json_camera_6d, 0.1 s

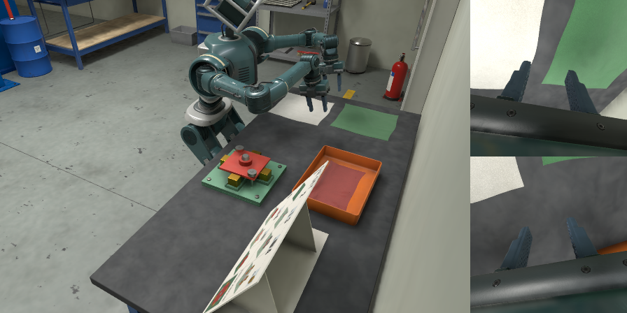R 347 -201 1471, 29 78 55, 83 8 -55, 50. L 451 -313 1626, 16 91 37, 87 4 -49, 50. Base. Camera 819, -1 -81 -58
{"right": {"position": [0.347, -0.201, 1.471], "rotation": [0.475, -0.619, 0.626, 0.831, 0.080, -0.551], "gripper": 0.050}, "left": {"position": [0.451, -0.313, 1.626], "rotation": [0.465, -0.404, 0.788, 0.870, 0.044, -0.491], "gripper": 0.050}, "base": [0.000, 0.000, 0.000]}

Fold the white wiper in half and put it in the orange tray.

{"right": {"position": [0.329, -0.218, 1.503], "rotation": [0.490, -0.617, 0.615, 0.840, 0.147, -0.522], "gripper": 0.050}, "left": {"position": [0.436, -0.328, 1.657], "rotation": [0.484, -0.401, 0.778, 0.870, 0.124, -0.477], "gripper": 0.050}, "base": [0.000, 0.000, 0.000]}
